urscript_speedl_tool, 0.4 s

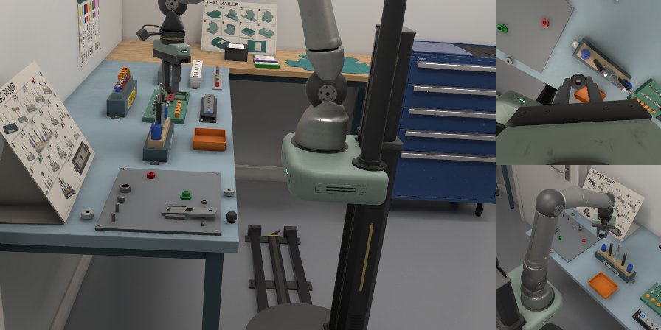R -182 392 1524, 0 100 0, -67 0 74, 30. Base. Camera 598, 3 37 93, 100 -7 0

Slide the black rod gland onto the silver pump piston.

speedl(in_tool([-0.059, 0.174, -0.104, 0.00, 0.00, 0.00]), a=5)
rq_move(255)
set_base([0.000, 0.000, 0.000])
